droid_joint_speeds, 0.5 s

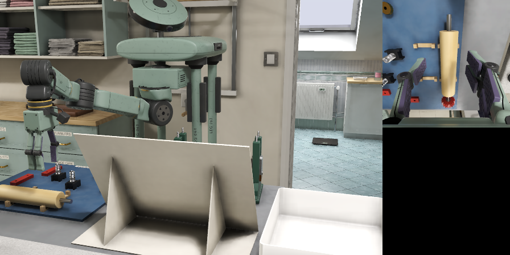R joints 30 106 -80 49 -84 108 -69, 871 -45 1008, -1 1 -100, 100 2 -1, 68. Torso joints 617. Base. Camera 1814 731 1358, -92 -33 -22, -34 94 -1

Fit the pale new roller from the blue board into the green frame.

[0.02, -0.03, -0.02, 0.01, -0.02, -0.03, -0.02, 0.43, 0.000, 0.000, 0.000, 0.000]
